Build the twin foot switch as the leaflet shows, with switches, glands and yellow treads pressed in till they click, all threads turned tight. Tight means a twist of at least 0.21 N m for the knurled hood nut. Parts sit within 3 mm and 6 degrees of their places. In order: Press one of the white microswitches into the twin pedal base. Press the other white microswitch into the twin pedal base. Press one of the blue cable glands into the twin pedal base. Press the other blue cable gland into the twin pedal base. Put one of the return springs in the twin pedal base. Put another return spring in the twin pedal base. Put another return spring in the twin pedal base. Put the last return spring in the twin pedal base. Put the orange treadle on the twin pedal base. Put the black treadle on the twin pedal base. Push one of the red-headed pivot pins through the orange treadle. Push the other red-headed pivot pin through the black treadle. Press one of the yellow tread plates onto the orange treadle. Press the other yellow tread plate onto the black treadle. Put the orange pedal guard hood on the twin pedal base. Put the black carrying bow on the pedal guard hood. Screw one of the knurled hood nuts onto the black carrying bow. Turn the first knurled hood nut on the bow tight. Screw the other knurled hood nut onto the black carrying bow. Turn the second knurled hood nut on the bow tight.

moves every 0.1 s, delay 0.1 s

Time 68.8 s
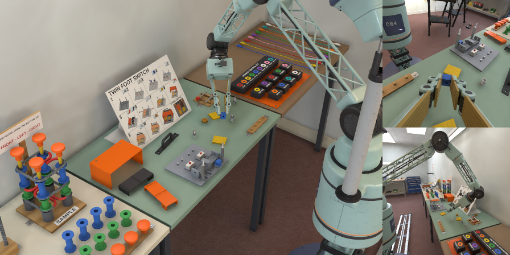C536 R545839745507561421400499491022e583696751

R500507501495501499500
R500506500497500500500
R500503500
hold
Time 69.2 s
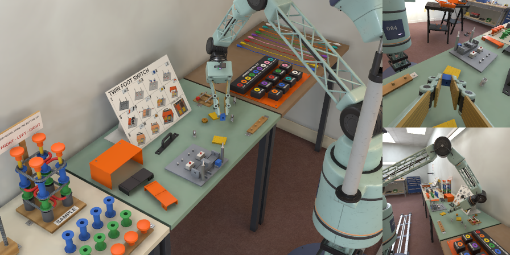C536 R545841746507557418400499491022e582701754

hold
hold
B500502500
B500505500
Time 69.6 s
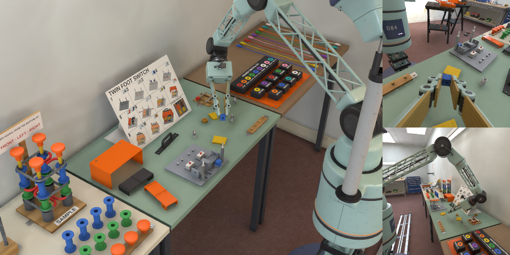C536 R544841746507557418400499491022e582701754

B500506500
hold
hold
hold
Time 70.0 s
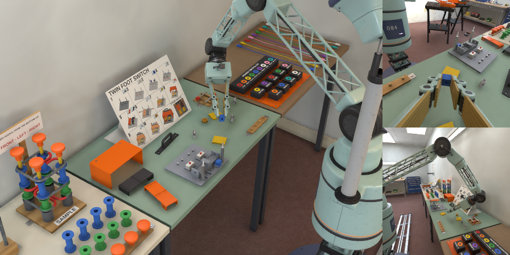C536 R543841744507557418400500491022e581701753

hold
hold
R500504500
R500508500
R500517500
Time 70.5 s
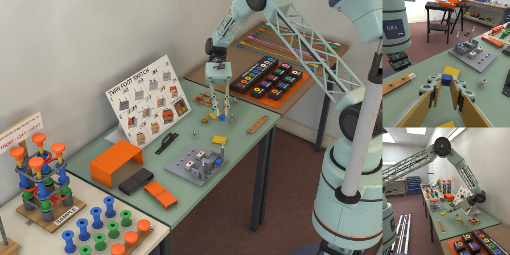C536 R544842744507557418400499491022e581702753

R500523501
R500524500
R500519500
R500513500
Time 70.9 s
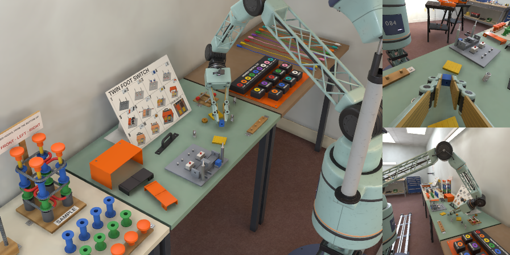C536 R544850745507556418400500491022e579709755

R500509500
R500505500
hold
hold
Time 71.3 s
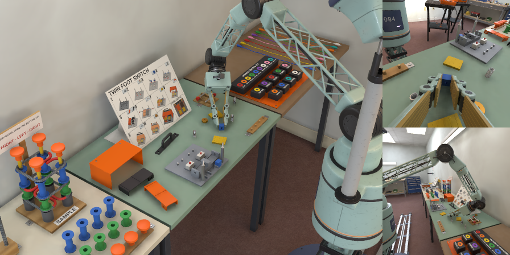C536 R544854744507557418400500491022e579711756

R500500500501500500513
hold
hold
hold
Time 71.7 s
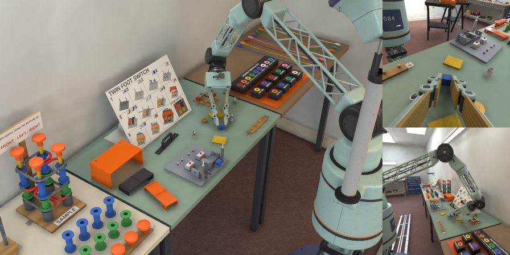C536 R544854745507557418400500492034e579711756

hold
hold
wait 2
R500494500501502498500
R500489499503503496500
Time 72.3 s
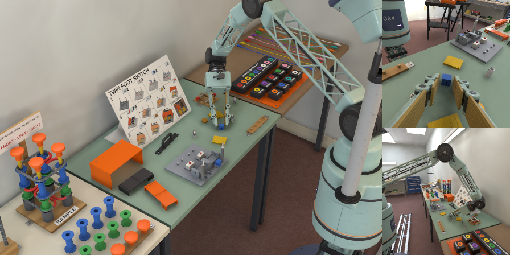C536 R544853745507558419400501493036e579710756

R500486499506505494500
R500489499508507492500
R501489499509508490500
R500491499510509489500
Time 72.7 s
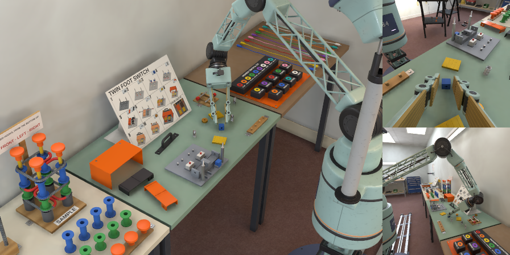C536 R544849744506564423401510501036e580702752

R500492499511510489500
R500493499511511490500
R500493499511511490500
R500494498511511490500
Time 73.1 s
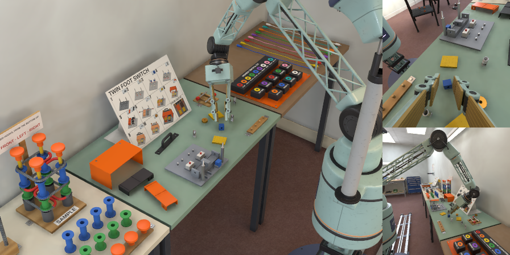C536 R544845743505575434406525522036e582686744

R500495498511511491500
R500496499510512492496
R500496499510512492500
R500496498511513492500
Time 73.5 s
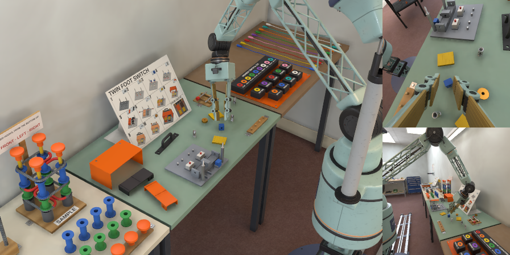C536 R544843743504584445415532543034e583676736

R500496497511513492500
R500497498511513493500
R500498499510513494500
R500498498510514494500
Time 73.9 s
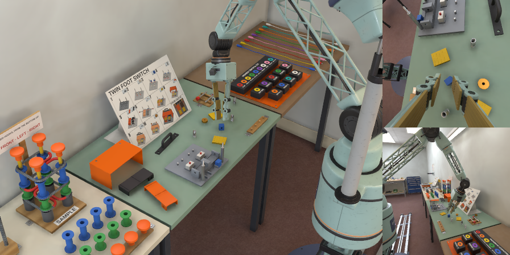C536 R544842742503591458430532564032e584667728

R500498498510514495500
R500499497511514495500
R500499498511514495500
R499500498510514496500
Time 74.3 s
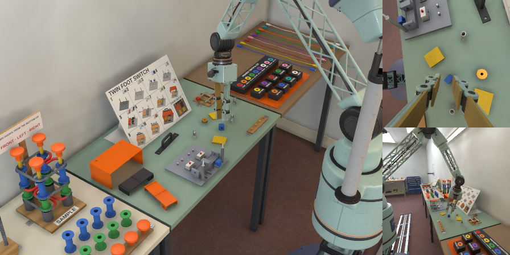C536 R544842741502595470445527579032e584662722

R500500498510515497500
R501500498510515497500
R500501497510515498500
R500502498510514498500
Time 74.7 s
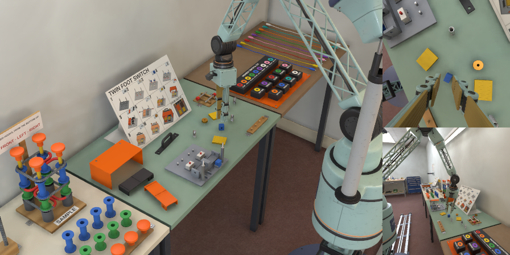C536 R544842740501599485469515594032e584655713

R500502498509513499500
R500503498508512499500
R501504499506510499500
R500504499505507500500
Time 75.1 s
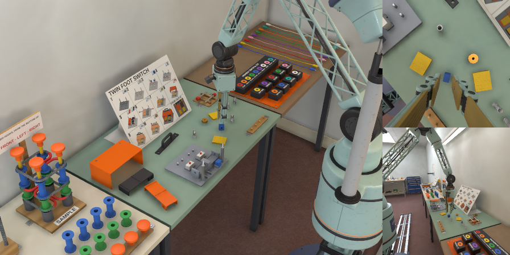C536 R544843739500600495485505599032e583653709

R500505499504505500500
R500504499503503500500
hold
hold
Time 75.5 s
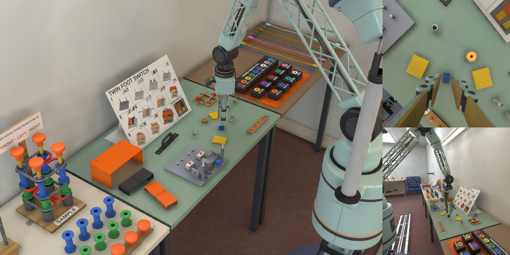C536 R544845739500600500491500600032e581653707

hold
R500507500500501500500
R500512500
R500512500
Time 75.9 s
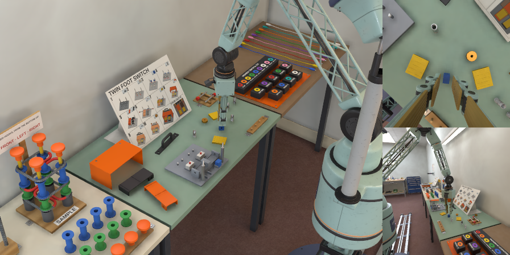C536 R544847739500600500492500600032e580654707

R501508500
R501504500500500500500
R500501500
hold
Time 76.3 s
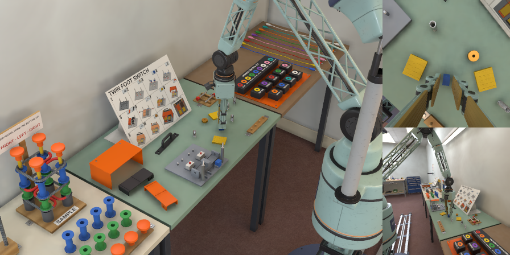C536 R544850739500600500492500600032e578657709

R500499500500500500468
hold
R500500500
hold
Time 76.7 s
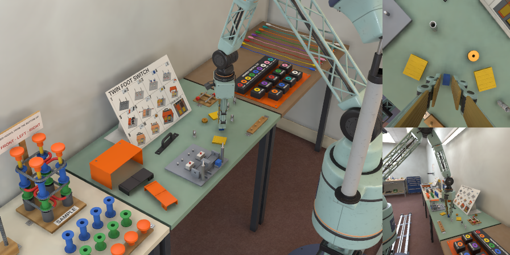C536 R544850739500600500492500600023e579656709

hold
hold
hold
hold
R500491500
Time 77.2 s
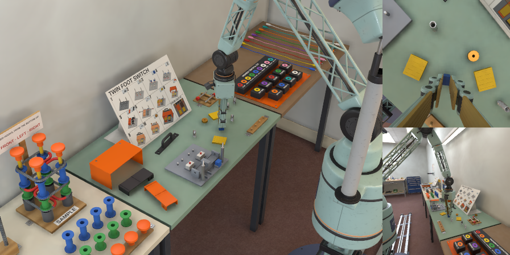C536 R544850739500600500492500600017e579656709

R499480499
R498469492500498499500
R496465483500495499500
R494465471501492499500
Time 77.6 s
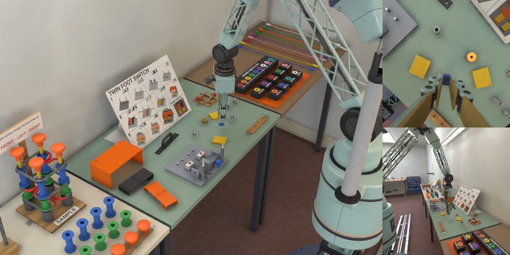C536 R543838735500600501489499599017e584648701

R492469461501489499500
R490476454501486498500
R489481451500486497500
R488487449499485497500
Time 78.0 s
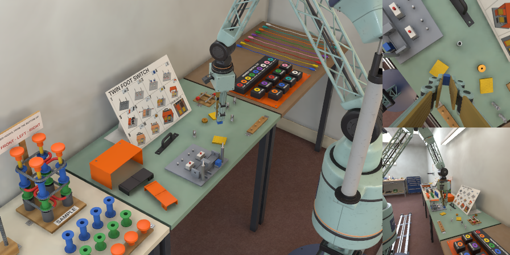C536 R539827717502600505471496596017e585639683

R488491448499485498500
R489494448499485498500
R489496448499485498500
R488499448499485498500
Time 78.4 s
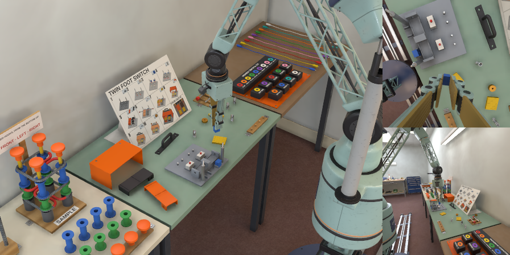C536 R535824695504600507450496587017e583635668

R488503447499485498500
R488506447499485498500
R488509447499485498500
R489514449498485497500
